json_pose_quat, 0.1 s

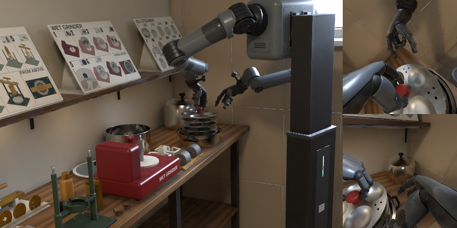R 452 -76 978, 18 54 -82, 91 -41 -7, 41, tips 18 3 123, 27 87 125, 6 35 76, -13 40 67. L 490 52 985, -1 14 -99, -26 96 14, 28, tips 17 -24 123, 26 -70 124, 6 -69 124, -13 -42 57. Base. Camera -1095 1672 1473, 72 -65 -22, -68 -74 -4
{"right": {"position": [0.452, -0.076, 0.978], "rotation": [0.189, -0.806, -0.511, -0.231], "gripper": 0.041, "thumb": [0.018, 0.003, 0.123], "index": [0.027, 0.087, 0.125], "middle": [0.006, 0.035, 0.076], "ring": [-0.013, 0.040, 0.067]}, "left": {"position": [0.490, 0.052, 0.985], "rotation": [0.004, -0.130, 0.989, 0.072], "gripper": 0.028, "thumb": [0.017, -0.024, 0.123], "index": [0.026, -0.070, 0.124], "middle": [0.006, -0.069, 0.124], "ring": [-0.013, -0.042, 0.057]}, "base": [0.000, 0.000, 0.000]}

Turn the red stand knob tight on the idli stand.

{"right": {"position": [0.451, -0.076, 0.978], "index": [0.026, 0.087, 0.125]}, "left": {"position": [0.490, 0.053, 0.985], "rotation": [0.012, 0.031, 0.997, 0.074], "gripper": 0.014, "thumb": [0.017, -0.037, 0.120], "index": [0.026, -0.064, 0.123], "middle": [0.006, -0.062, 0.122], "ring": [-0.013, -0.041, 0.057]}}
